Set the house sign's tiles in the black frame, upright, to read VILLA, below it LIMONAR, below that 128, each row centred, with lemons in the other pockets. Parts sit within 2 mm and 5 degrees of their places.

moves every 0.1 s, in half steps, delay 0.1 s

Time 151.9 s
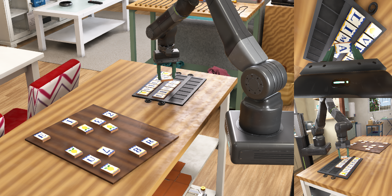C526 R513698706500600500401500487054e542573646

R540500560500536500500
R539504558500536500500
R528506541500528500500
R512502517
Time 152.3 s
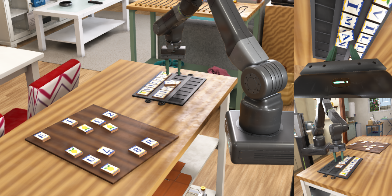C526 R521698720500600499401500514041e546577655

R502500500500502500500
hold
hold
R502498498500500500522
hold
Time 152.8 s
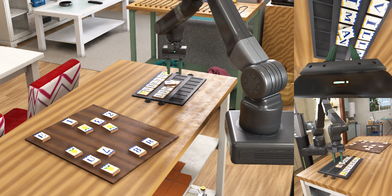C526 R521699720500600499401500517041e546578656

hold
hold
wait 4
R500498496
hold
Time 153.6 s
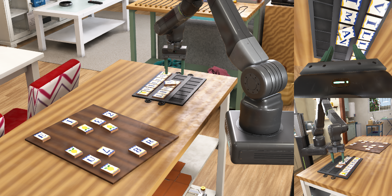C526 R522699720500600499401500517063e546578656

hold
hold
R493502485500490500500
R485506472500482500500
